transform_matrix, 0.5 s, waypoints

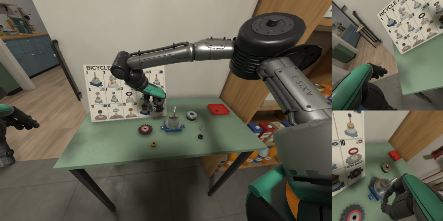R 519 -167 154, 0 0 -100, 8 -100 0, 3, tips 15 34 124, 16 60 126, 7 45 63, -10 42 56, -22 42 51. L 450 213 194, 0 0 -100, -100 0 0, 96, tips 15 12 123, 21 -106 124, 4 -106 125, -13 -107 122, -28 -104 102. Base. Camera 143 -37 447, 71 -36 -61, -41 -91 6
right matrix: 0.997 0.079 0.003 0.519 0.079 -0.997 -0.001 -0.167 0.003 0.001 -1.000 0.154; gripper: 0.003; thumb: 0.015 0.034 0.124; index: 0.016 0.060 0.126; middle: 0.007 0.045 0.063; ring: -0.010 0.042 0.056; little: -0.022 0.042 0.051
left matrix: 0.000 -1.000 -0.002 0.450 -1.000 0.000 0.004 0.213 -0.004 0.002 -1.000 0.194; gripper: 0.096; thumb: 0.015 0.012 0.123; index: 0.021 -0.106 0.124; middle: 0.004 -0.106 0.125; ring: -0.013 -0.107 0.122; little: -0.028 -0.104 0.102
base: 0.000 0.000 0.000

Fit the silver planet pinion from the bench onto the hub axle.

right matrix: 0.964 -0.267 -0.005 0.487 -0.267 -0.964 0.001 -0.262 -0.005 0.001 -1.000 0.169; gripper: 0.000; thumb: 0.017 0.049 0.119; index: 0.018 0.044 0.120; ring: -0.010 0.043 0.056
left matrix: 0.000 -1.000 -0.001 0.451 -1.000 0.000 0.005 0.213 -0.005 0.001 -1.000 0.194
